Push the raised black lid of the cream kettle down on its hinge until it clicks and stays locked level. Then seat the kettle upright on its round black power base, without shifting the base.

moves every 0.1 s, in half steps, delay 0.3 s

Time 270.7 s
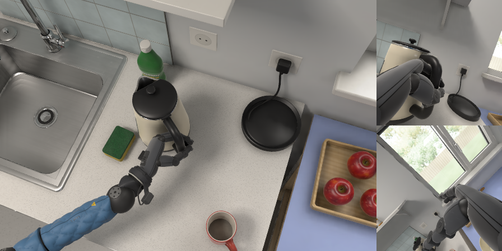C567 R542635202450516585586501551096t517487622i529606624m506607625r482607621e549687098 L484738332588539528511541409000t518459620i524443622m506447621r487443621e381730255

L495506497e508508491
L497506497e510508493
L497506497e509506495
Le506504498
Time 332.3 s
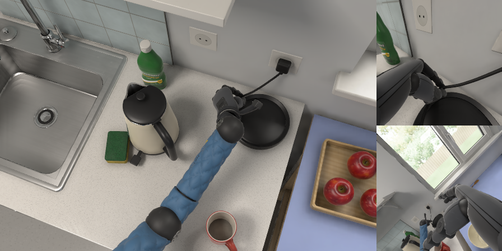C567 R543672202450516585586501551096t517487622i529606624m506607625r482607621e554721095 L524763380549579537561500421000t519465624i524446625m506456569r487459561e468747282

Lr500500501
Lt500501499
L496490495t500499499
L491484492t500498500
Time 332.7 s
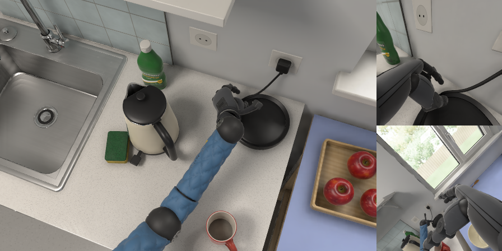C567 R543672202450516585586501551096t517487622i529606623m506607625r482607621e554721095 L523764380549579537561500421018t516478623i525433625m506456575r487459566e468747281

L488476489t500497500
L486470488t501497501
L483466487t501497501
L483466487t501497501e491504505
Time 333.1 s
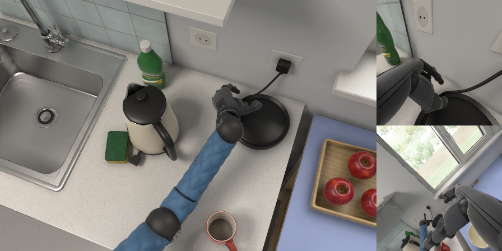C567 R543672202450516585586501551096t517487622i529606624m506607625r482607621e554721095 L523763379549579537561500421018t516479622i525433625m506456575r487460567e468748281

L486472488e493502504
L487478492
L494486494
hold
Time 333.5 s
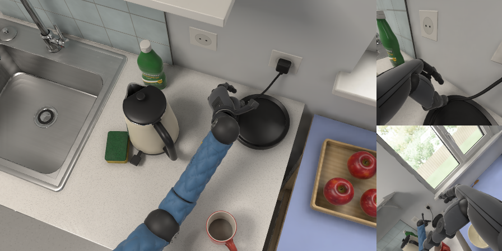C567 R543672202450516585586501551096t517487622i529606624m506607625r482607621e554721095 L520756377549579537561500421015t517476624i525433625m506456575r487460567e466749281

L499496498
hold
hold
hold
L499496498
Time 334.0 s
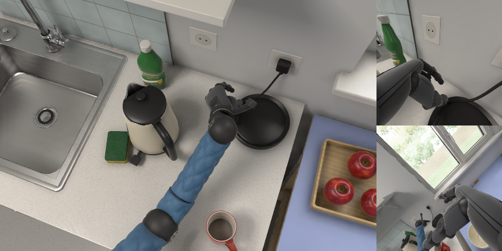C567 R543672202450516585586501551096t517487622i529606624m506607625r482607621e554721095 L518754376549579537561500421014t517475624i525433625m506456575r487460567e466750281

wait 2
L496500499501500502500
L490506501499498503500
L481516506496494506500
L473526509494490508500
L468534510492488509500
L466538511492486509500
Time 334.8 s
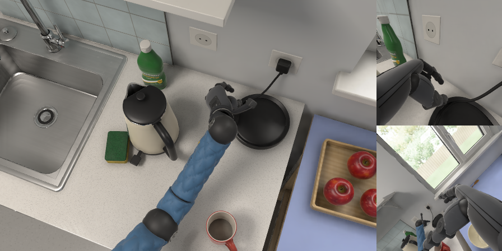C567 R543672202450516585586501551096t517487622i529606624m506607625r482607621e554721095 L518754376548579537561500421014t517475624i525433625m506456575r487460567e466750281

L473538509494490508500
L486538502497494503500
L498530494498498501500
L507520489
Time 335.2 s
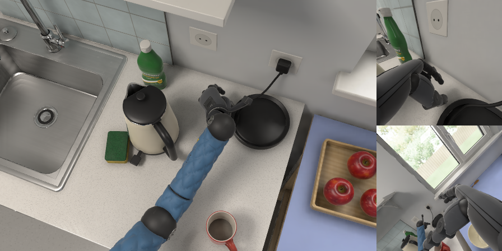C567 R543672202450516585586501551096t517487622i529606624m506607625r482607621e554721095 L511762379539584537568500427014t517475624i525433625m506456575r487460567e465749283

L513510489
L515502489
L517496486
L519496486500500500500t500501500
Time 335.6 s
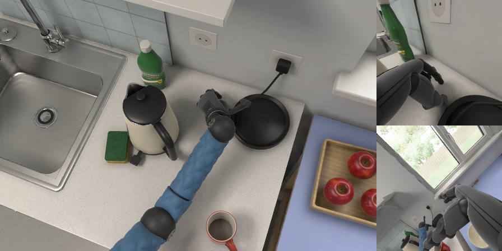C567 R543672202450516585586501551096t517487622i529606624m506607625r482607621e554721095 L510770379537586536570500428014t517475624i525433625m506456575r487460567e464750282

L517496486
L517496486t499502500
L517496486t499503500
L517496486
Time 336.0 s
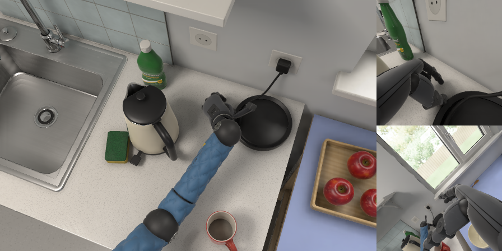C567 R543672202450516585586501551096t517487622i529606624m506607625r482607621e554721095 L514771377537586536570500428013t517474624i525433625m506456575r487460567e467750281

L513496489
L510496491t500503500
L504496494
L501496496
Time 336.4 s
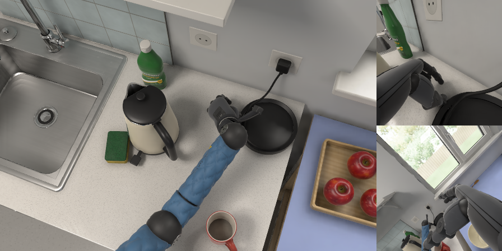C567 R543672202450516585586501551096t517487622i529606624m506607625r482607621e554721095 L518770374537586536570500428013t517474623i525433625m506456575r487460567e469749279

hold
hold
hold
R497490497e498494501 L499488498e503486501
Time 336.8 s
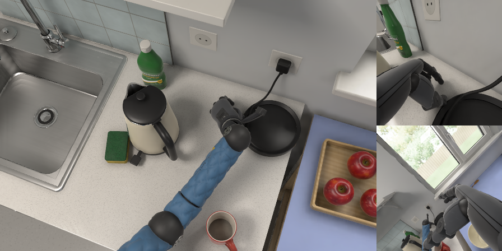C567 R543672202450516585586501551096t517487622i529606623m506607625r482607621e554721095 L520770373537586536570500428015t517475623i525433625m506456575r487460567e470749279

R497476497e496480499 L497474499e504470499
R494462496e493466498 L497460497e505454496
R494454496e493458498 L497452497t500499500e506446494
R497446497e495452504 L497444499e508442498
R499450498e495456504 L499450498e504446499
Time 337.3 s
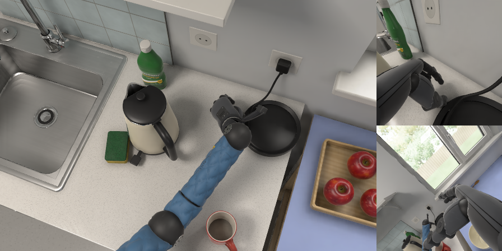C567 R542669202450516585586501551096t517487622i529606624m506607625r482607621e554719095 L520767373537586536570500428016t517477623i525433625m506456575r487460567e470746279

R498460501e494464500 L499460496e501450497
R497464499e493466498 L497462497e501450497
R497460497e493464498 L497458499e502448499
R499460498e494462500 L497458499e502448499
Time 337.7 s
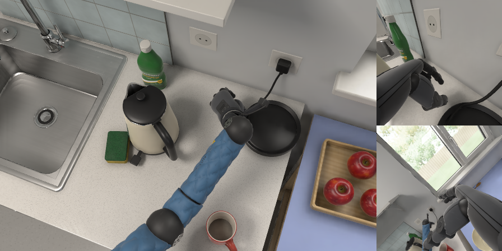C567 R542658201450516585586501551096t517487622i529606624m506607625r482607621e553709095 L520756373537586536570500428015t517476623i525433625m506456575r487460567e471735278

R499460498e494464500 L499460496e500448500
R499458498e494462500 L499458496e500448500
R499456498e496460499 L497456499e500448500
R497460499e496462499 L497460499e502450499
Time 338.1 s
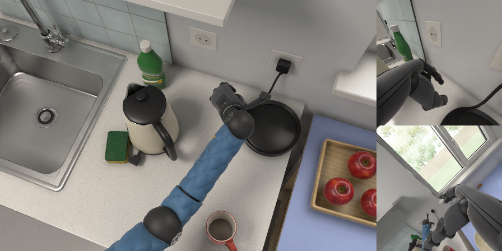C567 R542650202450516585586501551096t517487622i529606624m506607625r482607621e551700094 L520748373537586536570500428015t517476623i525433625m506456575r487460567e471724277

R497464499e496466499 L497462499e500450500
R499472498e492470496 L499470496e500452500
R499482498e494482496 L497482497e500464500
L497494497
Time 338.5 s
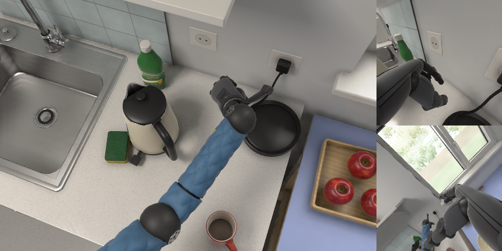C567 R542641202450516585586501551096t517487622i529606624m506607625r482607621e550691094 L520740373537586536570500428015t517476623i525433625m506456575r487460567e470714277

hold
hold
hold
hold
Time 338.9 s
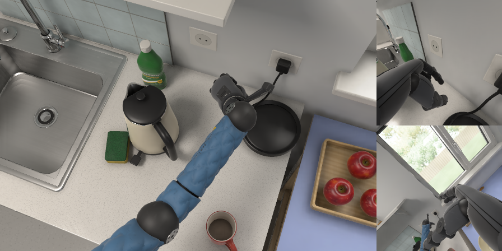C567 R543639202450516585586501551096t517487622i529606624m506607625r482607621e549687093 L520737373537586536570500428015t517476623i525433625m506456575r487460567e470707277

Lt500501501i500498501m500500501
R497498497 Lt500508502i501488503m500499512r500501505
Lt500522502i502475502m500485534r500499524
Lt500530499i503471499m500463545r499473549
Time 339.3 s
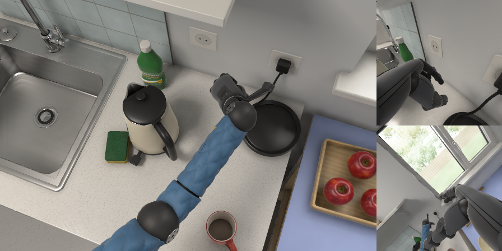C567 R543639202450516585586501551096t517487622i529606623m506607625r482607621e549687093 L520737373537586536570500428015t517476623i525433625m506456575r487460567e470708277

Lt500528496i503474496m500443535r496446549
Lt500518496m500458516r495437527
Lm500475502r497464507
Lm500488499r498483498
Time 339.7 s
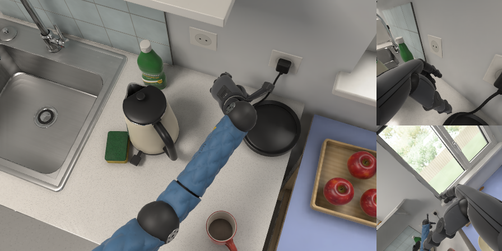C567 R543639202450516585586501551096t517487622i529606624m506607625r482607621e549687093 L520737373537586536570500428065t517500625i528405626m506433617r487449606e470708277

Lr499492498
hold
hold
Lm500499500r500499500
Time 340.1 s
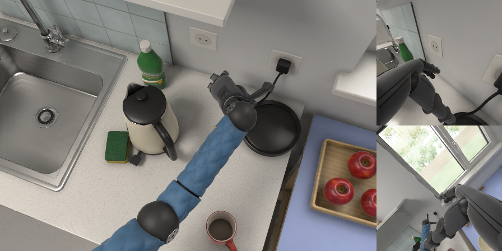C567 R543639202450516585586501551096t517487622i529606624m506607625r482607621e549687093 L520737373537586536570500428096t516513622i529394624m506396625r482398622e470708277

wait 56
L494496487502500499500t500488502i500505501m500506500r501506500
L490494474503502497500t500482502i499510501m500511500r501511500
L483492455506506492500t500483501i499511501m500512500r501512500
L478490438509508489500t500488500i499512500m500512500r501512500
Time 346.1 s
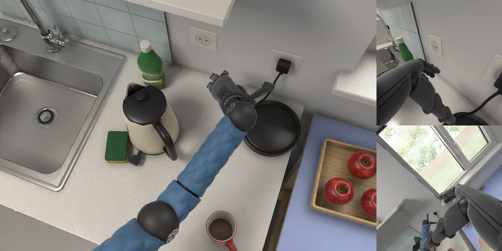C567 R543639202450516585586501551096t517487622i529606624m506607625r482607621e549687093 L520737373537586536570500428096t516513622i529394624m506393625r482393621e470708277

L471490421510508486500t500495500i499512500m500512500r501512500e451586451
L468488412512508484500t500493500i499511500m500512500r501512500e431584455
L466488406512510484500t500490500i500501500m500501500r500505500e421576456
L464486400512512484500t500499500i500501500m500501500e410564462
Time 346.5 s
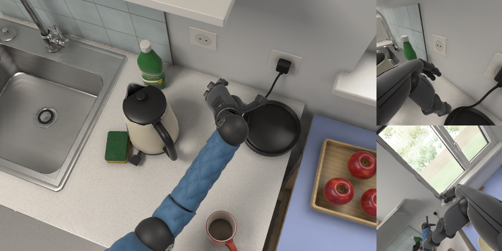C567 R543639202450516585586501551096t517487622i529606624m506607625r482607621e549687093 L517735364543582538567500426071t517494624i528407625m506406625r483406621e466721268

L465486398513514483500t500501500m500501500r500502500e409556458
L464486400513514483500t501489498i499509499m500506499e404546462
L458490402513514483500t500499500i500502500m500503500e399536459
L448494410513514481500t500502500i500501500m500502500e397532447
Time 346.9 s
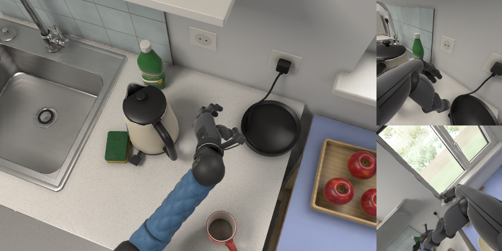C567 R543639202450516585586501551096t517487622i529606623m506607625r482607621e549687093 L510733344555572542561499421056t517486624i527415625m506414625r484416621e448738259

L436502424511516482500i500499500e386524438
L422508439512518486500t500503500m500501500e369510439
L411512459513520488500e356492445
L406516475511520488500e354474450
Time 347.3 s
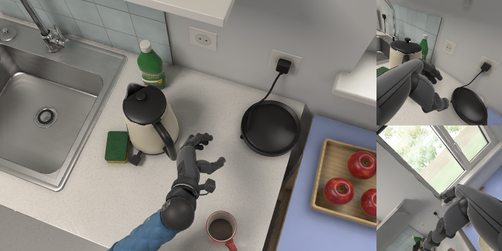C567 R543639202450516585586501551096t517487622i529606624m506607625r482607621e549687093 L501730323569559542553500415050t517485623i527419625m506418624r484418621e425747248

L406518488510518491500e361456454
L408520494510516491500e373444457
L424520512507510489500e414454469
L448518535505502490500
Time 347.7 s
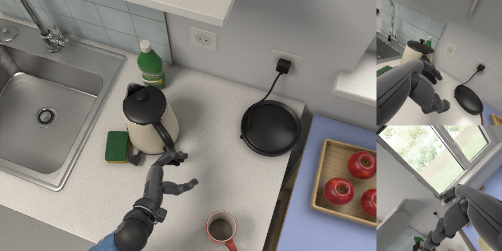C567 R542639201450516585586501551096t517487622i529606624m506607625r482607621e549687093 L482733313580548536540503408052t517488623i527419624m506419624r484418621e394746236

L478516549505494490500
L500512552501490491500
L507506542499490492500
L505504528500492494500
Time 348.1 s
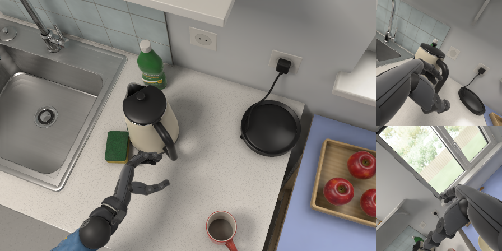C567 R542639201450516585586501551096t517487622i529606624m506607625r482607621e549687093 L466737316586540533533506406052t517488623i527419624m506419624r484418621e375737229

L502502514501494497500
hold
hold
L511502507498500501500
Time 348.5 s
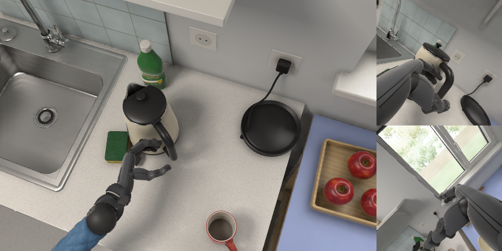C567 R543639202450516585586501551096t517487622i529606624m506607625r482607621e549687093 L467739326586534538539504408052t517488623i527419624m506419624r484418621e382741231

L524508517t500498500i500502500m500502500r500503500
L533510517503502501500t500494500i500503500e527510525
L535512510508504506500t500498500i500502500r500502500
L529514505514506512500t500496500i500502500m500501500r500503500
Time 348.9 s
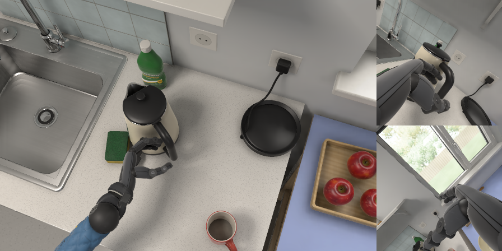C567 R542639201450516585586501551096t517487622i529606624m506607625r482607621e549687093 L468740328585535539540504409052t517488623i527419624m506419624r484418621e384742232

L524516503518506517500t501487498i499508499m500505499r500505500
L516516503521508519500t500496500i500504500m500505500
L509514503523508518500t500497500i500504500m500504500r500505500
L503512503521508520500t499501501i500503501m500504501r500504500
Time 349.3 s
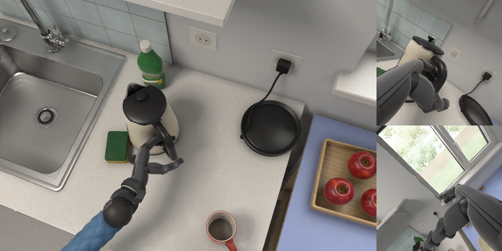C567 R543639202450516585586501551096t517487622i529606624m506607625r482607621e549687093 L476743331585536539537512408047t517484623i526422624m506421624r485421621e390744236

L499510504519510519500t500498500i500499500m500504500r500505500
L499504504516508516500t500497500m500505500r500504500
L499500503512506511500i500503500m500501500r500504500
L499496503t501486497i499510499m500503499r500503500
